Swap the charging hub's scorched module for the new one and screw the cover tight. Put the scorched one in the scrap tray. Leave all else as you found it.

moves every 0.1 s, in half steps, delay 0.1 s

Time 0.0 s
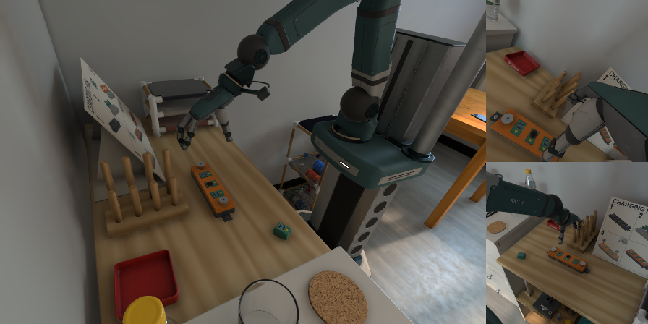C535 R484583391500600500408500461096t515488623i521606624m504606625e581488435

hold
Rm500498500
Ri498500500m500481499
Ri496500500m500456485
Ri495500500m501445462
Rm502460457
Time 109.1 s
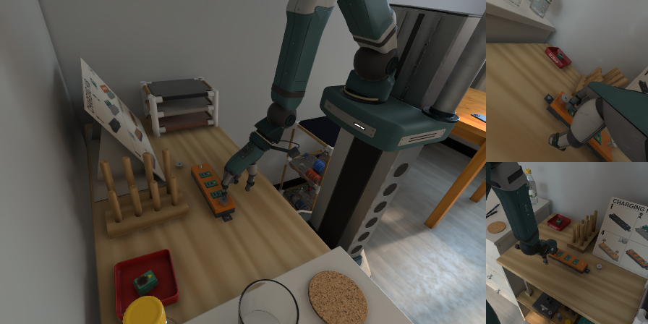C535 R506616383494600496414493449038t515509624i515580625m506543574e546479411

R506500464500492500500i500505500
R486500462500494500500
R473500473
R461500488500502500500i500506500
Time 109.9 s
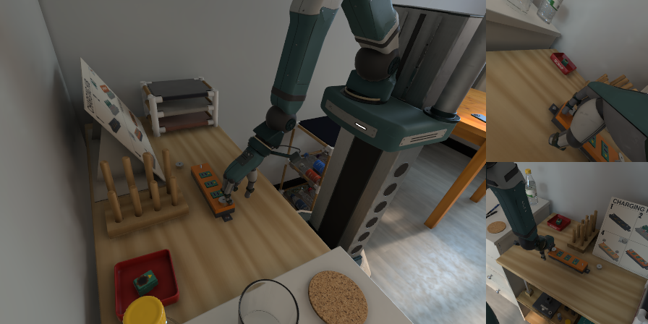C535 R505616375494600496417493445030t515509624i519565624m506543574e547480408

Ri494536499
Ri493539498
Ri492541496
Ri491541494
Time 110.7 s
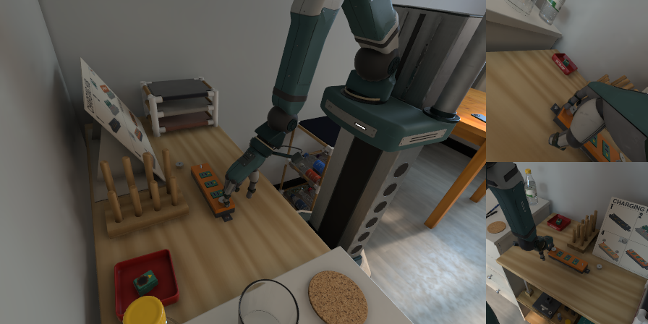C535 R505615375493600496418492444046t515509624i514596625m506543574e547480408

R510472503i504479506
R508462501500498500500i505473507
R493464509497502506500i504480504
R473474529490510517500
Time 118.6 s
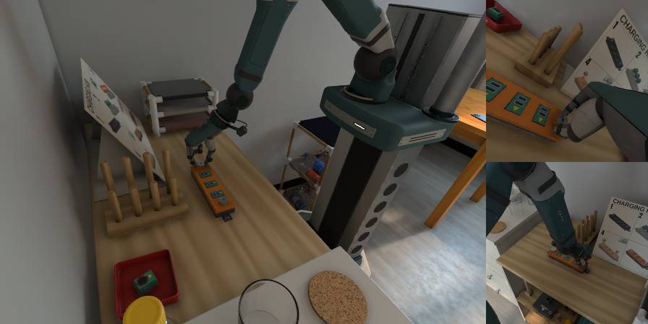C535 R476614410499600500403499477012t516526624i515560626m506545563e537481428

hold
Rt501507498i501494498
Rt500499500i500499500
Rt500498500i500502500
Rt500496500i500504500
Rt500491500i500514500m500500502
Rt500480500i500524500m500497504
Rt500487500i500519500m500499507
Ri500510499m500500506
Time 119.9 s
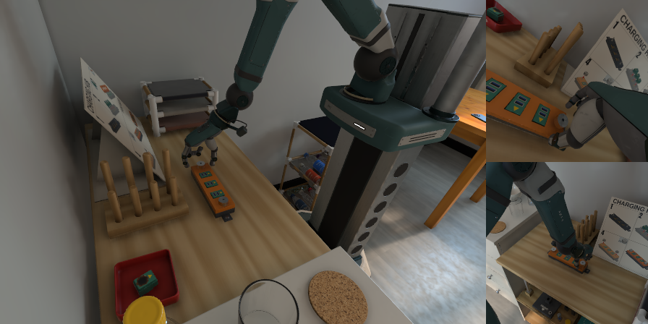C535 R476615410499600500403499477040t515509624i515585625m506543573e537481428

R528502517499502506500
R555506534497506514500
R560504537497506512500
R548502525
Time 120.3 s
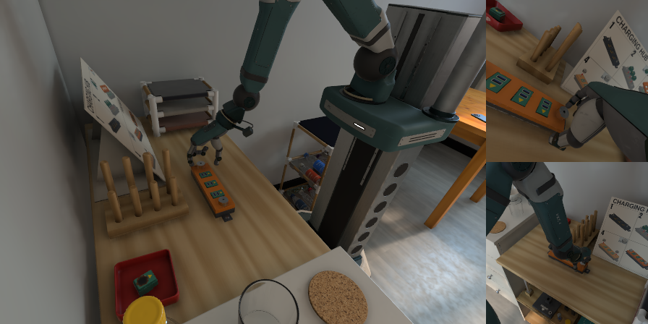C535 R481615413495600499402495479039t515510624i515585625m506543574e537480429

R542502504i500496501
R537502488500496498500
R525500472500492498500i501494501
R506500462500490500500
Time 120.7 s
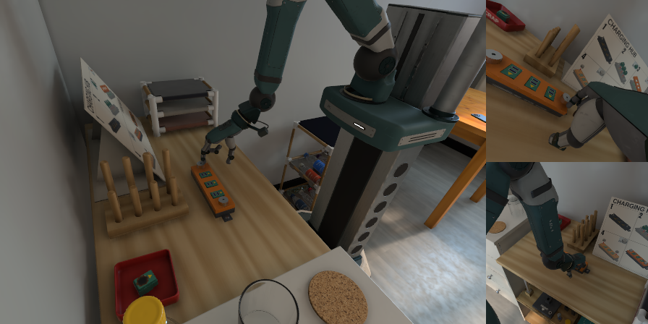C535 R490615416493600498402493480040t515510624i514585626m506543574e538479430

R483500466500492500500i501500500
R469500475i500501499
R460500494500500500500
R461500510500504500500i499507500
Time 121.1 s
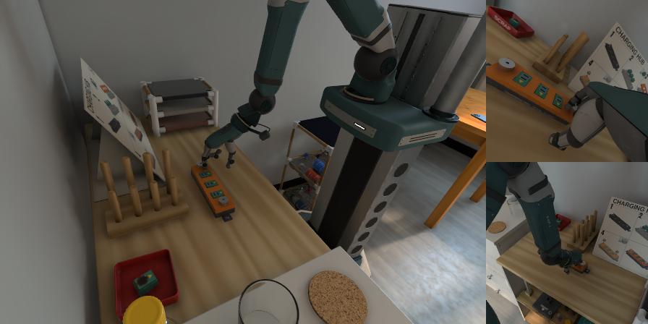C535 R488615410493600498403493475036t515510624i516578626m506543574e539479427

R473500529500508500500i498510500
R487500543500510500500i497512500
R513502546500510500500i496505499
R533500532i497499500
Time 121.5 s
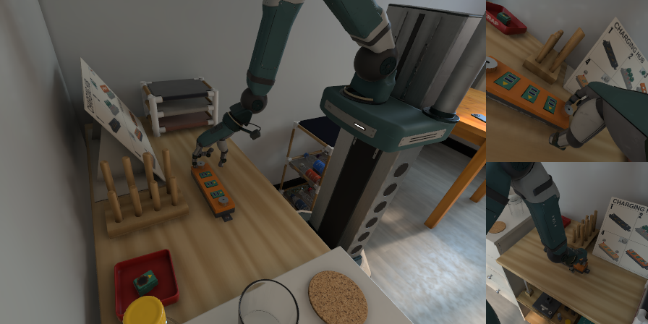C535 R483616413493600499403493478042t515510624i517590625m506543574e537480429

R539498508500500500500i498496500
R535500490500496500500i500494501
R523502474500492500500i501494501
R506502464500492500500i502494501
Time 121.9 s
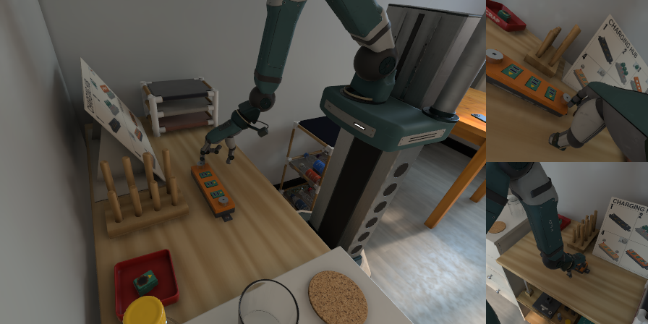C535 R490615416493600498402493479042t515510624i512589625m506543574e539479430

R484500464500492500500i502497500
R469500475i502499500
R461500492500500500500i502503500
R459500508500504500500i501508500
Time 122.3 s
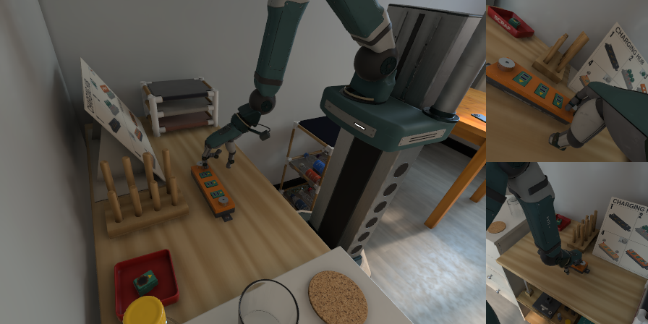C535 R488615410493600498404493475035t515510624i515576625m506543574e539479427

R471502527500508500500i499512500
R488500541500510500500i497515500
R507500547500510500500i494513499
R528500539500508500500i494501499
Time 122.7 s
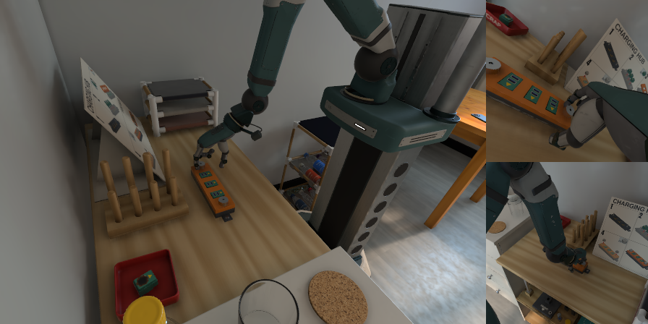C535 R483616412493600499403493477041t515510624i519589625m506543574e537480428

R541500514500502500500i496496500
R539500492500496500500i499494501
R523500474500492500500i501493501
R506500462500490500500i502494501
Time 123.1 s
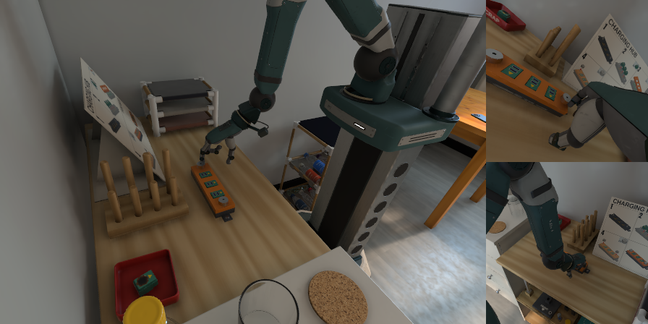C535 R490616416493600498402493480042t515510624i512590624m506543574e538479430

R484500462
R467502472i502501500
R458502494
R461500510500504500500i501508500
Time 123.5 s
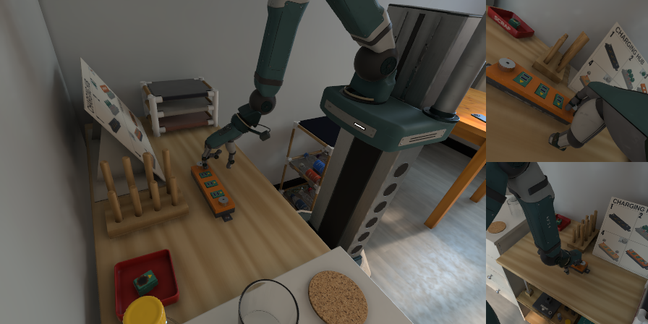C535 R488616410493600498403493475036t515510624i515577625m506543574e538480427

R473500529500508500500i499511500
R487500543500510500500i498513500
R509500547500510500500i495507500
R531500533
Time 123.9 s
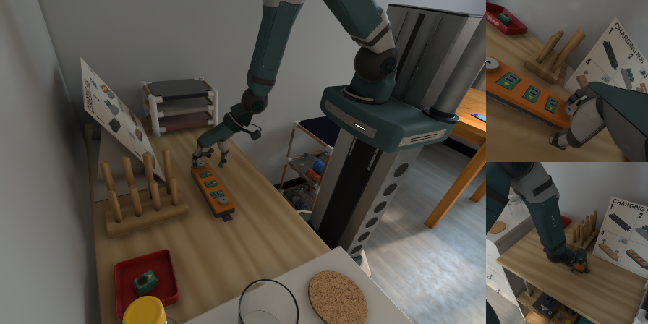C535 R483616412493600499403493478042t515510624i518590625m506543574e537480429

R539500510500500500500i497495500
R537500490500496500500i499493500
R525500474500492498500i501492501
R508500465500490500500i503493501
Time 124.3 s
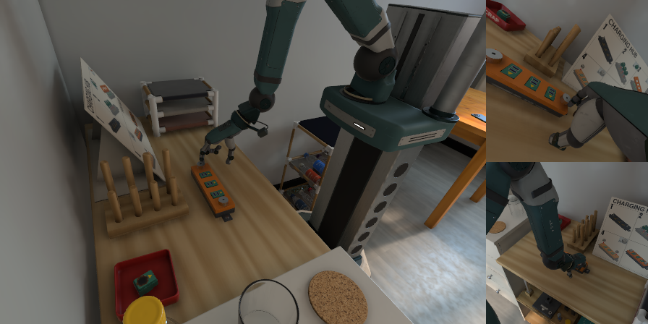C535 R489616416493600498402492480042t515510624i512590625m506543574e538479430

R484502462500492500500
R469502475i501499500
R460500494500500500500
R459500508500504500500i500508500
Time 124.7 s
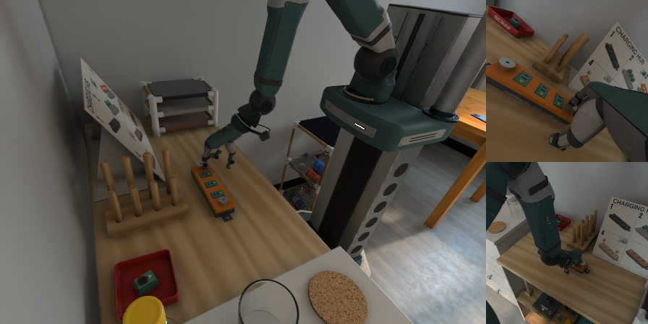C535 R488616410493600498403493475035t515510624i515576625m506543574e538480427

R468500513i498512500
Ri498512500
R497500512i497508499
Ri497503499
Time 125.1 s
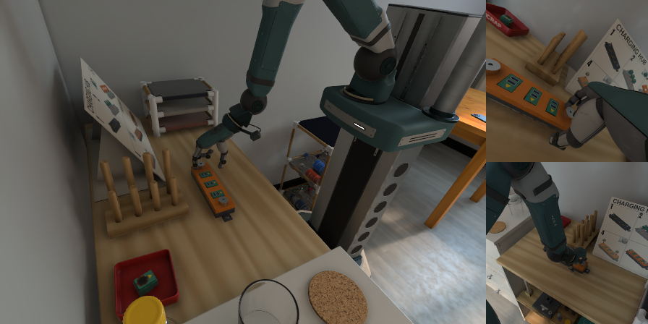C535 R483616410493600498403493476040t515510624i516586626m506543574e537481427

Ri499499500
Ri500496500
R501500508500502500500
R502500522500506500500i501496500
